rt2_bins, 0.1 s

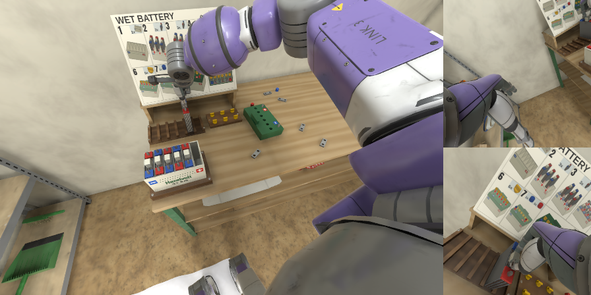R 637 -133 993, 0 0 -100, 98 -18 0, 6, tips 15 32 124, 15 61 126, 6 45 62, -10 42 56. L 332 398 1095, 0 0 -100, -100 0 0, 96, tips 15 12 123, 21 -106 124, 4 -106 125, -13 -107 122. Base. Head -27 53. Camera 122 -34 1371, 53 -28 -80, -46 -89 0

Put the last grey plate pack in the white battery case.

0 125 129 134 128 128 128 255 128 128 128 128 128 128 128 128 128 128 128 128 128 128 128 128 128 128 0 128 128 128 128 128 128 128 128 128 128 128 128 128 128 128 128 128
